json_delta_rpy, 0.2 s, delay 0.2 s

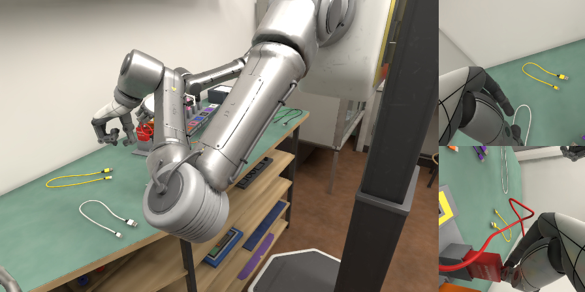R 714 161 942, 69 24 -68, -31 95 2, 0, tips 17 42 134, 18 57 136, 7 49 68, -11 47 60. L 488 401 1025, 3 -6 -100, -87 -49 1, 6, tips 17 -35 122, 18 -67 124, 7 -47 80, -11 -43 72. Base. Camera -137 770 1373, 54 -69 -48, -80 -60 -4

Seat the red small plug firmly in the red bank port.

{"right": {"position": {"x": 0.7, "y": 0.6, "z": -3.0}, "rotation": {"roll": -1.3, "pitch": 2.1, "yaw": 1.3}}, "left": {"position": {"x": -0.3, "y": -0.3, "z": 0.3}}}
